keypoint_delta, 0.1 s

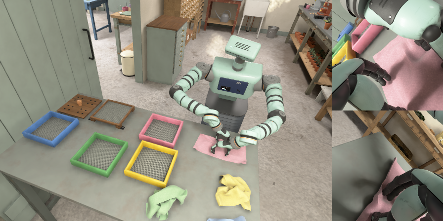R 365 845 764, 0 100 0, 95 0 -32, 32, tips 13 16 104, 18 61 106, 3 60 105. L 334 838 675, 0 100 1, 94 0 -33, 52, tips 12 -7 104, 18 -72 105, 3 -72 105. Base. Camera 858, 3 63 77, 100 -4 0

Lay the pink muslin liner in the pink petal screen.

R500502500504499498495499501t500500500i500500499m500500500 L500503499495500502504500499t500500500i500500500m500499500 B500500500
